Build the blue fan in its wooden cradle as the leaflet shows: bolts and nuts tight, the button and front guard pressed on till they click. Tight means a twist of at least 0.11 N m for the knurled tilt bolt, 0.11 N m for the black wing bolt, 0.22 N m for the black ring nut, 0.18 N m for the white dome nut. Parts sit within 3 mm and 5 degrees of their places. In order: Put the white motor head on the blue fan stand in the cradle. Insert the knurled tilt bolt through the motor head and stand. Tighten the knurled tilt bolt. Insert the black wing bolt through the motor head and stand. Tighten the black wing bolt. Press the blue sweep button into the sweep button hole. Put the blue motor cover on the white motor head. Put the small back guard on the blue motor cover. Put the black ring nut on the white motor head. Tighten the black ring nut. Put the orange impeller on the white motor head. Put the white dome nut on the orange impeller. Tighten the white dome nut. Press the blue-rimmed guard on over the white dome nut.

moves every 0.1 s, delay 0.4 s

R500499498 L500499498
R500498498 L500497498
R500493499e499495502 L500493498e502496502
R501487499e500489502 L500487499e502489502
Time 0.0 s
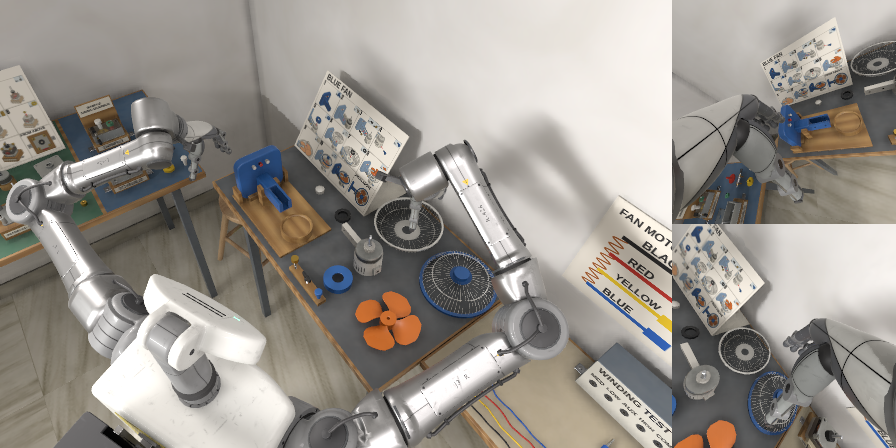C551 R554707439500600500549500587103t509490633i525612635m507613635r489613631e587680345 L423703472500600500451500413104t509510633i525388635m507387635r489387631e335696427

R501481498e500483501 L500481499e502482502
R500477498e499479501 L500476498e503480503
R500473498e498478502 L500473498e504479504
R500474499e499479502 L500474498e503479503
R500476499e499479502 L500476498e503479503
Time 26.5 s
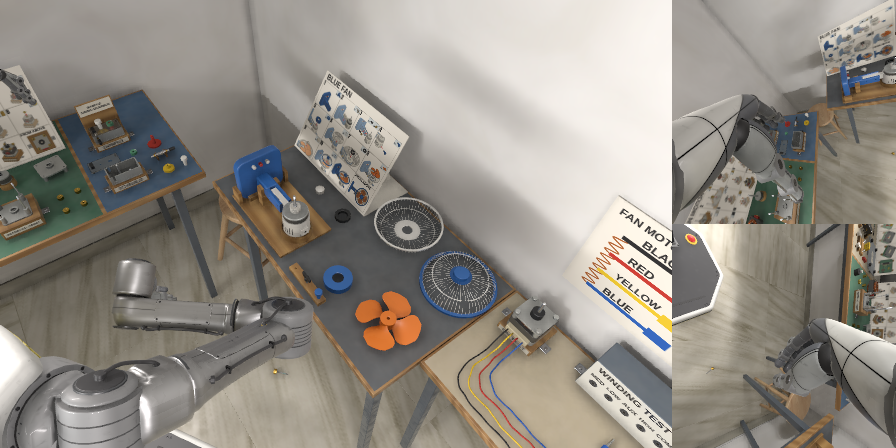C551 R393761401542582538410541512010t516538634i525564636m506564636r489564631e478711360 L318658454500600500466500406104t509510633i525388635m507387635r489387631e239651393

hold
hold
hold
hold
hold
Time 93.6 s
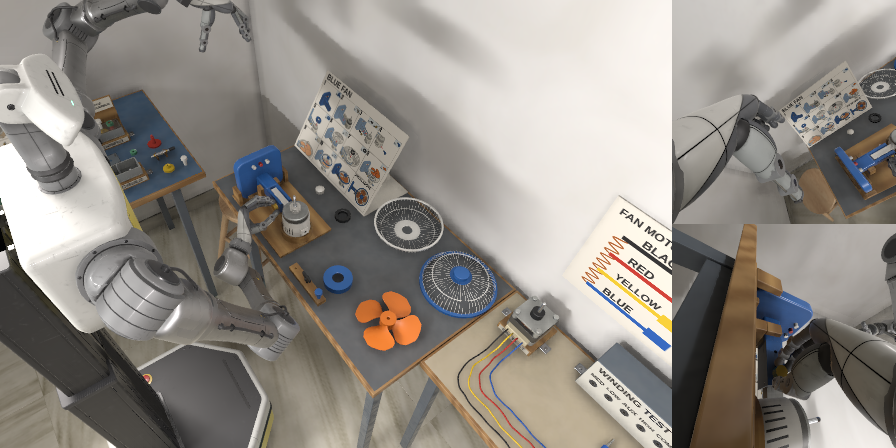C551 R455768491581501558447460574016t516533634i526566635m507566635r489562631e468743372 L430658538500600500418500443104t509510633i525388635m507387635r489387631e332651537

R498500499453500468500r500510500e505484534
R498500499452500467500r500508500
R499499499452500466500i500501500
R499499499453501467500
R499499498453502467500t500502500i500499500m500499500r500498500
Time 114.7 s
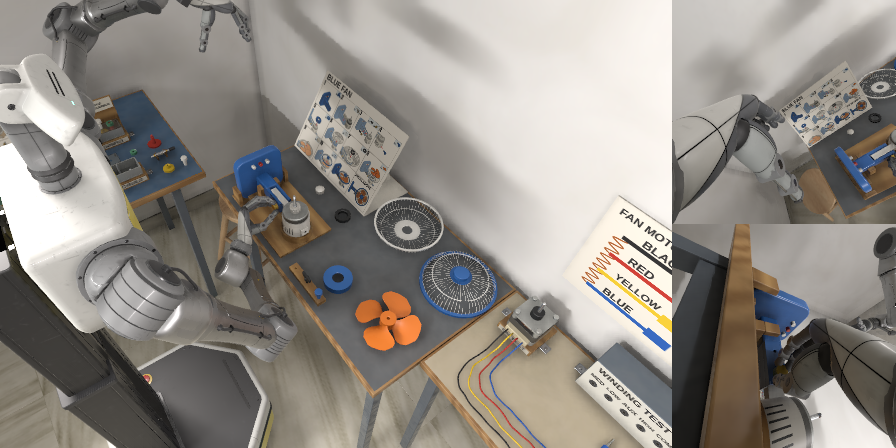C551 R454768491580500559450448569012t516537633i526565635m506566635r489561632e465744374 L430658538500600500418500443104t509510633i525388635m507387635r489387631e332651537

Rt500500499i500502500m500502500r500503500
Rt499495500i500506500m500506500r500507500
Rt499493500i499508500m500506500r500510500
Rt499494501i498506500m500504500r500509500
Ri499502500
R500499499489501492500i499500500e508497497
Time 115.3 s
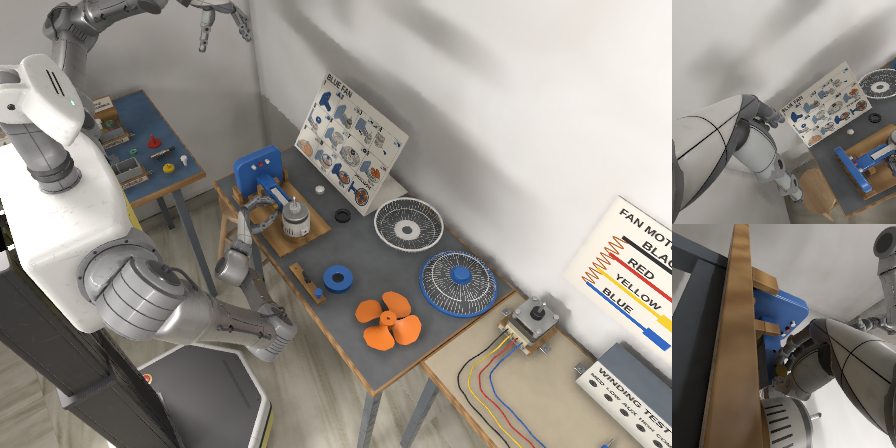C551 R455768491581500559450447569019t516533633i527568635m506570635r489565632e465744374 L430658538500600500418500443104t509510633i525388635m507387635r489387631e332651537

R500499499472501480500
R500499498462500473500t500501500
R500498498461499472500i500501500r500499500e508499489
R499498498470499478500t501504500i500497500m500497500r500495500
R498499499483499487500t501507500i500494500m500493500r500492500
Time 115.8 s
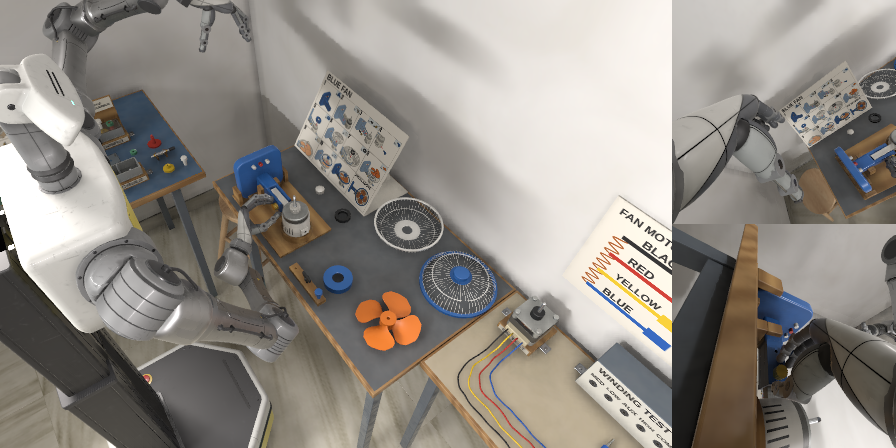C551 R455768491581501558445467577030t515527634i525574635m506574635r489574632e468743372 L430658539500600500418500443104t509510633i525388635m507387635r489387631e332651537

R499500499493500495500t502509500i500490500m500490500r500490500e502498503
R500499499497500498500t501509500i500490500m500493500r500494500
R500498498500500500500t501509497i499497499m500499499r500498499
R500498498503500502500t502524491i498492496m500495497
R500499499505500503500t504536481i497483491m500490494r500501500
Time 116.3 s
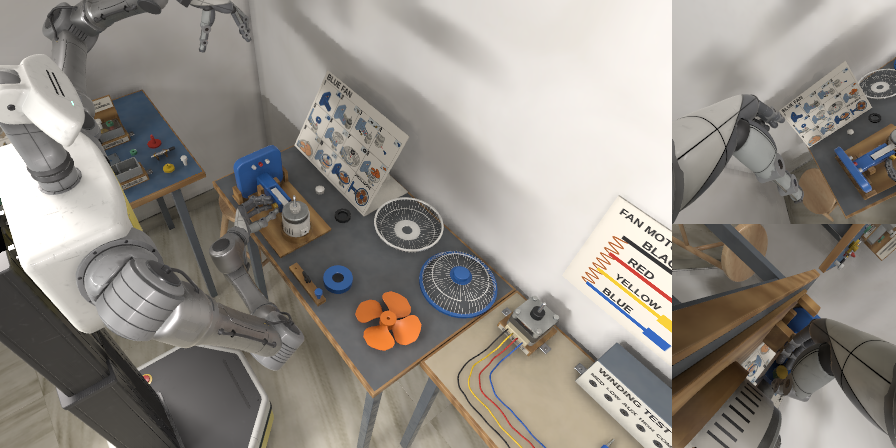C551 R454768491581501559442521579018t516533634i525568635m506567635r489567632e470743369 L429658538500600500418500443104t509510633i525388635m507387635r489387631e332651537

R499499499505500504500t503532485i498483493
R499499499509500506500t503532485i498483493
R499499499515500510500t503533484i498482493m499488495
R499499499519500514500t503533484
R499499499521500515500t504536483i496480492m500485495r500497500
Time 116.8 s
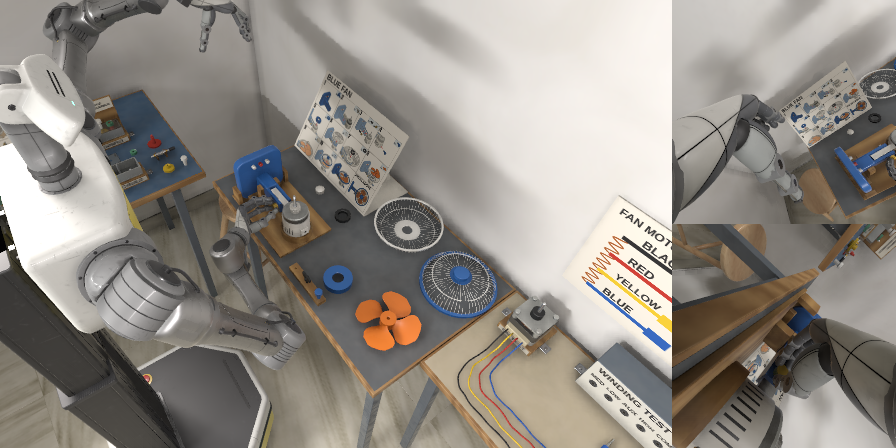C551 R455768490581501559442516580013t516537633i525565634m506568635r489565631e470743369 L430658538500600500418500443104t509510633i525388635m507387635r489387631e332651537

R499499500522500515500t503532486i496483494m500486495
R499498500522500515500t503534484i496482493m500485494r500497500
R499497499521500515500t504535483i497482492m499483493e493499514
R500497498521500515500t504535482
R500498498516500512500t504536483m500480492r500498500
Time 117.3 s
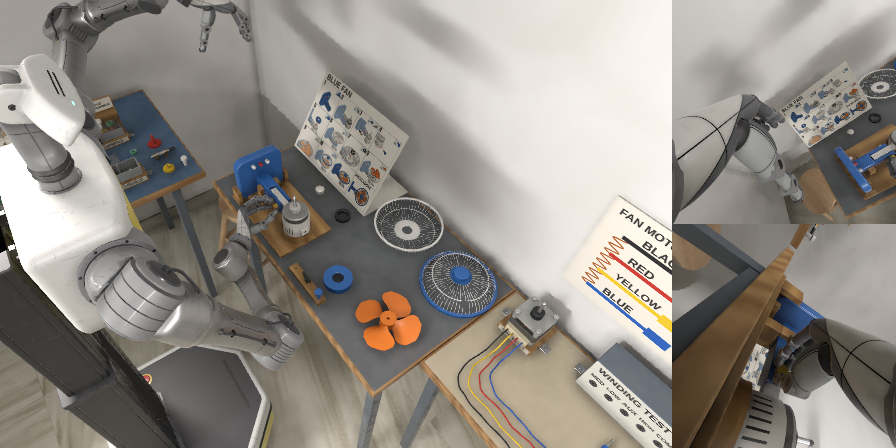C551 R455769490581501559443477579011t517538633i525563634m507568636r489563632e469743370 L430658538500600500418500443104t509510633i525388635m507387635r489387631e332651537

R500497498508500506500t503532486i497487495m500480492
Rt503535483i497486494m499479491
R500497498501501500500t503534483
Rt503532484i497487494
R500499498500500500500t502530486i498489495
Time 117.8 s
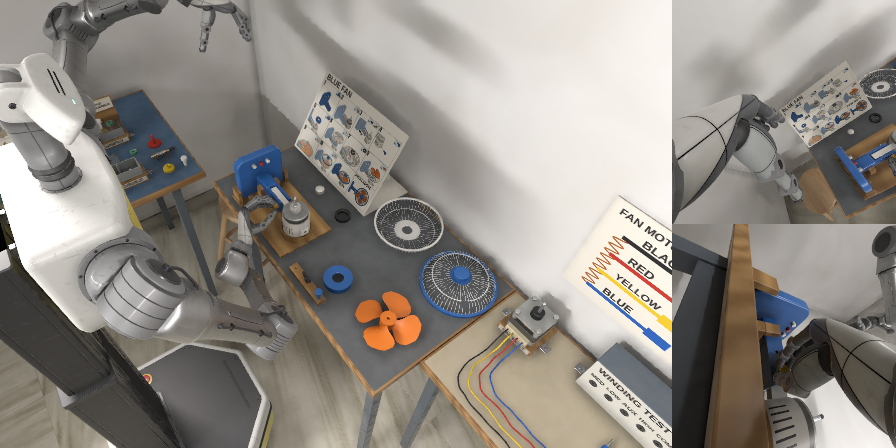C551 R454769491580501560451445567009t517540633i525560633m508570636r489560632e465743375 L429658539500600500418500443104t509510633i525388635m507387635r489387631e332651537

Rt502530486
R500498498t502529486
Rt502529486i498491496
Rt501529486m500479490
R500499499500500500500t501529486
